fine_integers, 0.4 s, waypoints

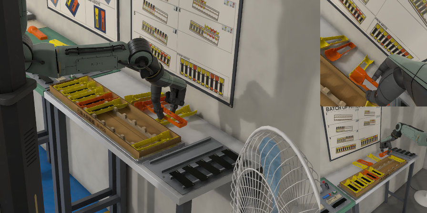R 365 -308 75, -3 -5 -100, 89 -46 0, 16, tips 20 31 148, 20 79 150, 8 54 76, -14 52 68. Base. Camera -1048 -806 870, 83 31 -46, 36 -93 2
36471,-30819,7541,26595,16212,-768,1620,2007,3138,14824,2044,7926,14972,839,5409,7592,-1351,5204,6777,0,0,0

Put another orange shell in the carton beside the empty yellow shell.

34632,-29453,7454,29616,9663,-1075,78,2134,4294,14547,2210,6777,14679,840,5370,7613,-1350,5213,6780,-10,0,-3
